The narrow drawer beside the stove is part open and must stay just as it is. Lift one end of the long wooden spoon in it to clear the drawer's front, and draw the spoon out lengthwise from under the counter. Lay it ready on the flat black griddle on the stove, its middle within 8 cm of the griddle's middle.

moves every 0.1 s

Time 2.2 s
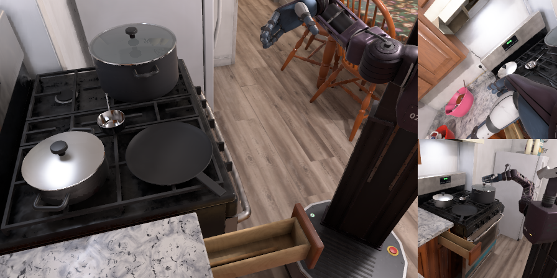C544 R544578403488520403404521516080t513490603i518589604m503590605r489590602l476588586e581595500

R501500498
Rm500499500
Ri498500500m500484499r500491501l500498501
Ri496500500m500463488r500464495l502480506
Ri496500500m501452468r502446473l505455497
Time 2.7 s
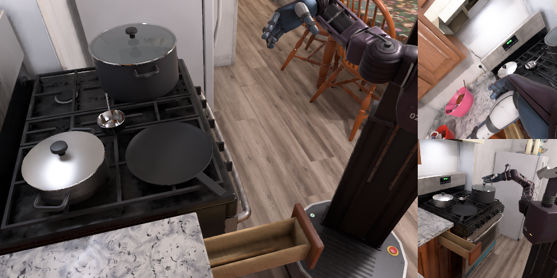C544 R544578403488520403404521516073t513490603i515589604m503563600r489567602l477577590e581595500

Ri497500500m502463463r502456456l506448474
Rm502483472r502478462l504466460
hold
Rm500499494r500500495l500499487
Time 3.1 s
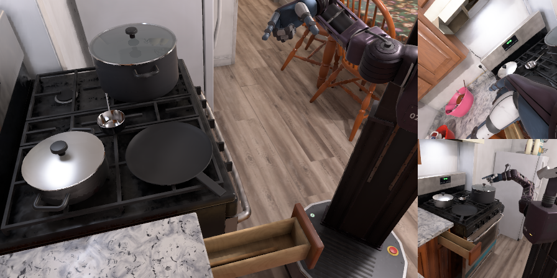C544 R544578403488520403404521516060t513489603i513589604m505537566r491533559l482533553e581595500

Rm500500496r500500498l501500498
R500500497501500501500r500500498l500500498
R496503493504498503500
R491508486509496506500r500500498e485500492
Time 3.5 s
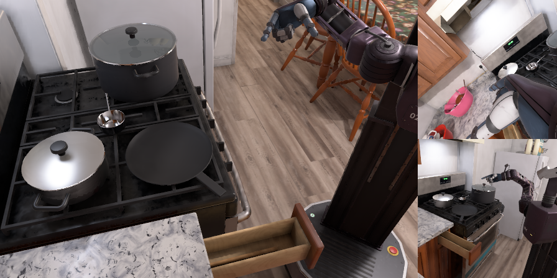C544 R543579401489524403403517515060t513489603i513589604m505537563r491533557l482533551e580594500

R485514477514493509500e474501486
R479522469519490513500e466502478
R475533461523488517500r500501499e460506472
R473545455527485520500e455513464
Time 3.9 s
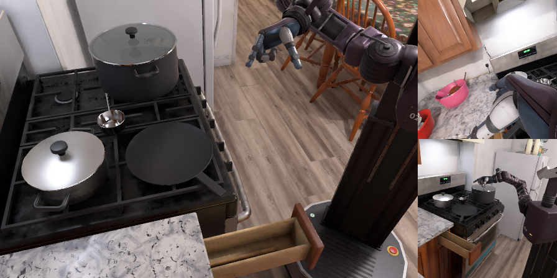C544 R534591388496549413400494502060t513489603i513589604m505537563r491533556l482533551e566595491

R474556451530483522500e455518458
R476568449532481523500e457526453
R482580450533479524500
R490588453533478524500
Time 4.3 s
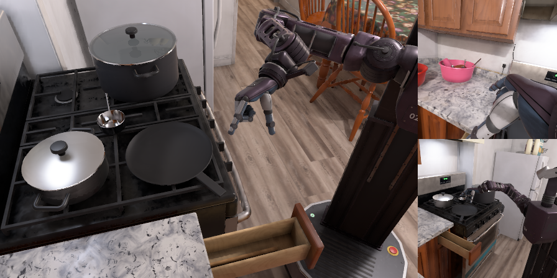C544 R525621369495582442411470465060t513489603i513589604m505537563r491534556l482533551e549606472

R498593458532477523500
R506593464531477522500
R513588472528478520500e495552462
R518578479524480517500e501548469
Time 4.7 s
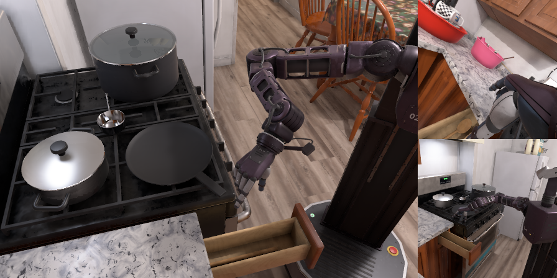C544 R527659357481595477439470427060t513489603i513589604m505537563r491534556l482533551e542627453

R520566485519482514500e505540478
R519551490515485511500e507532483
R515534495510490507500e506521489
R510518497506495504500e503511495
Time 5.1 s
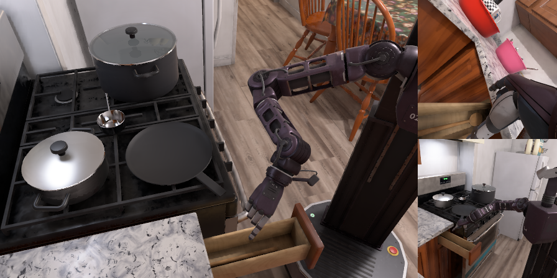C544 R533679353471595491458479412060t513489603i513589604m505537563r491534556l482533551e545640445

R504506499e502506498
Re500500501
R501500500
hold
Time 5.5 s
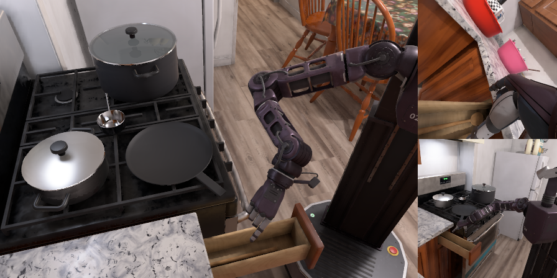C544 R534680353470595492458479411060t513489603i513589604m505537563r491534556l482533551e545642444

R500502500500500499500t500508501i500493501
R495509500500501497500t500512501i500489501
R491517500500502496500t500514501i500486501
R489522500500503495500t500512500i500487500
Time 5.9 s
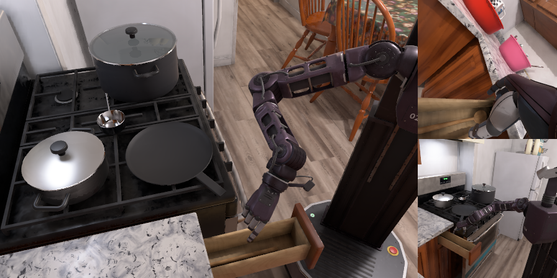C544 R531685353474596493456481412041t513502605i513576605m505537563r491534556l482533551e545642444

R490523500500503495500t500512500i500489500
R492524499501503495500t500507500m500500499r500500499l500500499
R494525499501502495500t500501500i500498500m500500499r500500499
R495525499501501496500t500506500i500493500
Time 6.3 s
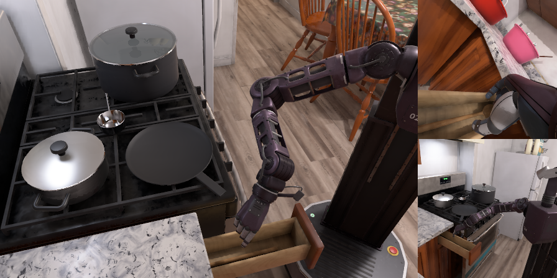C544 R528695353481598495452486414030t513510605i513568605m505537562r492534555l482533550e547646443

R497524499501500496500t500499500i500499500m500500501r500500501
R498524499501500496500t500507499i500492499m499500500r501500500
R499523499501500497500t500499500i500502500m500500501r500500501
R500522500501500498500
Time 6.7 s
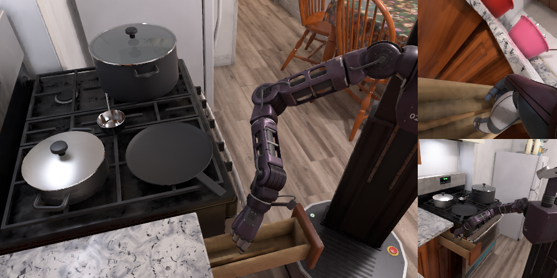C544 R527705353486599496451490413024t513514604i513563605m505537562r492534556l482533550e548649441

R501521500500500497500t500498500
R500520500500500497500
R500519500501500498500
R501519500501500498500
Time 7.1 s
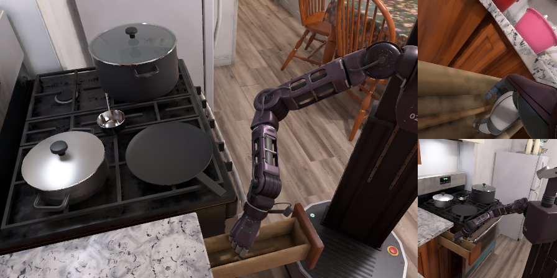C544 R526714353490599497451493413026t513512604i513566605m505537563r492534556l482533550e550653439

R501516500
R501509500500500499500
hold
hold
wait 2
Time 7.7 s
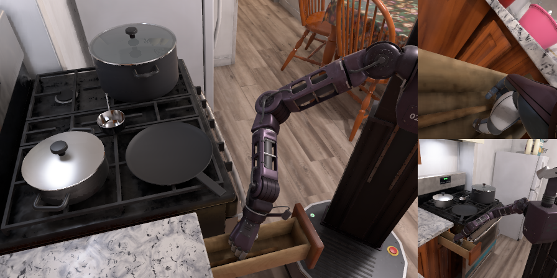C544 R527717353492600497451494413026t513512604i513566605m505537563r492534556l482533550e551655438

hold
R502499499
hold
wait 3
R501502501
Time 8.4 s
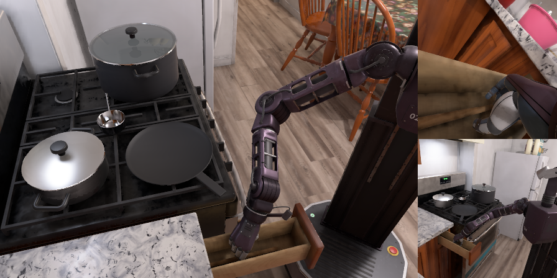C544 R527717353492600497451494413026t513512604i513566605m505537563r492534556l482533550e551655438

R500504501
R500505500
R501505500
R501505500500501500500
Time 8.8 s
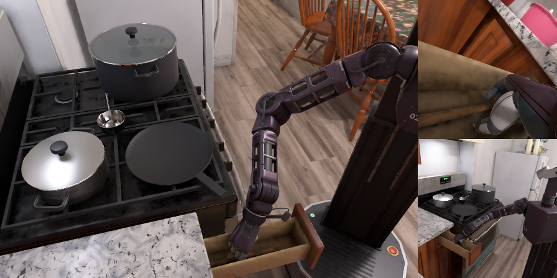C544 R527719353492600497451494413026t513512604i513566605m505537563r492534556l482533550e552656437

R501505500
R501504500
R501499500
hold
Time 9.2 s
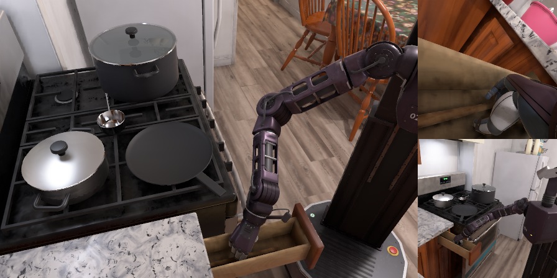C544 R527720353492600498450494414026t512512604i513566605m505537563r492534556l482533550e552656437

hold
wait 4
R500501500
R500502500
R501499500
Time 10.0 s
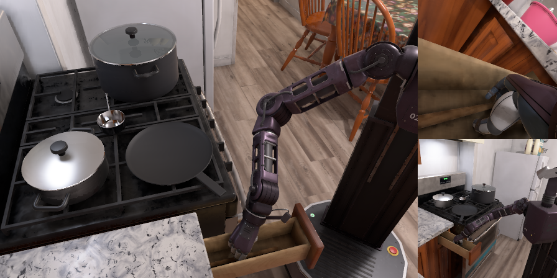C544 R527720353492600497450494414027t513512604i513566605m505537563r492534556l482533550e552656437

hold
hold
R501500500
hold
hold
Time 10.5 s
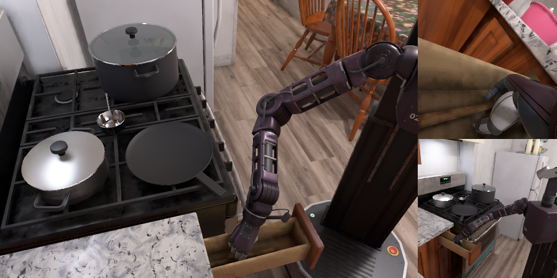C544 R527720353492600497450494414026t513512604i513566605m505537563r492534556l482533550e552656437

R501499500500494504500t500504500i500497500
R501498500500488507500t500512500i500488500
R501498500501485507500t500504500i500496500
R502499500501484507500t501513498i501489498m500500498r500500498l501500499
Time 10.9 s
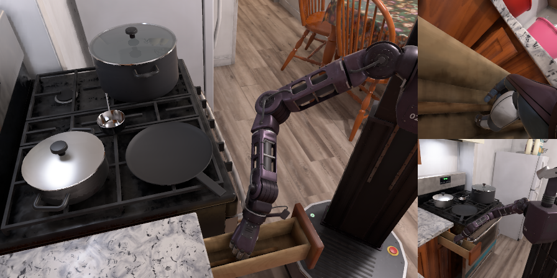C544 R526720353484599496466491407016t513519604i513559605m505537563r492534556l482533550e551655438

R502500501501483507500t500502500i500496500m500500499r500500499l501500500
R502500500501483507500t500502500
R501500500501484508500t499500501m500500501r500500501l500500501
R501500500501484509500t500505499i500494498
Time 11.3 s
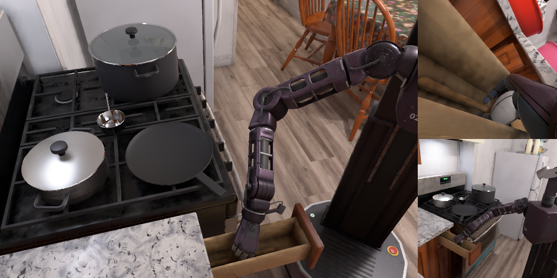C544 R526720353474596493490490401010t513523604i513555605m505536562r492534555l482533550e549652438

R501500501502484510500t501517495i502482494m500500498r500500498l500501499
R501500501503483510500t503527489i505474488l501500498
R500500500503483511500t502521491i504481491m500500497l501500498
R499502500503484511500t500492503i498509503m500500502r500500502l500500501
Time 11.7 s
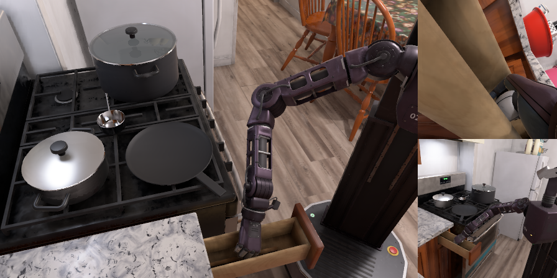C544 R526719352462592488515493401000t513534601i514544602m505537560r492534553l483533548e547648438

R496504500502488512500t500488504i498513504m500500502r500500502
R493504499500493513500t500486504i498515504
R492504498498496512500t500488502i499507501m500500501l500500501
R492502499498499510500t500492501i500499500
